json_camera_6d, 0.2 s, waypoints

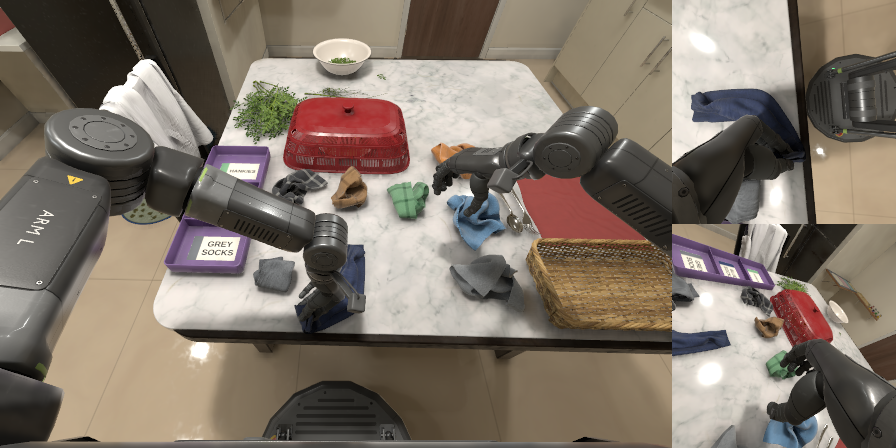R 231 -49 579, 0 60 80, -57 -66 49, 57, tips 15 11 124, 21 82 125, 4 83 125, -13 83 122, -27 85 109. L -59 191 615, -60 71 37, -62 -13 -77, 0, tips 14 -39 126, 22 -53 126, 3 -51 125, -13 -47 122, -28 -49 109. Base. Head 0 52. Camera 643, 0 -60 -80
{"right": {"position": [0.231, -0.049, 0.579], "rotation": [-0.820, 0.460, -0.341, -0.573, -0.657, 0.490], "gripper": 0.057, "thumb": [0.015, 0.011, 0.124], "index": [0.021, 0.082, 0.125], "middle": [0.004, 0.083, 0.125], "ring": [-0.013, 0.083, 0.122], "little": [-0.027, 0.085, 0.109]}, "left": {"position": [-0.059, 0.191, 0.615], "rotation": [0.504, 0.691, -0.518, -0.622, -0.125, -0.773], "gripper": 0.000, "thumb": [0.014, -0.039, 0.126], "index": [0.022, -0.053, 0.126], "middle": [0.003, -0.051, 0.125], "ring": [-0.013, -0.047, 0.122], "little": [-0.028, -0.049, 0.109]}, "base": [0.000, 0.000, 0.000], "head": [0.001, 0.906]}

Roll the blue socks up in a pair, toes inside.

{"right": {"position": [0.231, -0.049, 0.579], "rotation": [-0.820, 0.460, -0.341, -0.573, -0.657, 0.490], "gripper": 0.056, "thumb": [0.015, 0.011, 0.124], "index": [0.021, 0.082, 0.125], "middle": [0.004, 0.083, 0.125], "ring": [-0.012, 0.083, 0.122], "little": [-0.028, 0.084, 0.109]}, "left": {"position": [-0.057, 0.190, 0.618], "rotation": [0.497, 0.693, -0.523, -0.648, -0.104, -0.754], "gripper": 0.000, "thumb": [0.019, -0.076, 0.108], "index": [0.018, -0.030, 0.116], "middle": [0.005, -0.042, 0.121], "ring": [-0.012, -0.046, 0.121], "little": [-0.028, -0.049, 0.109]}, "base": [0.000, 0.000, 0.000], "head": [-0.001, 0.904]}
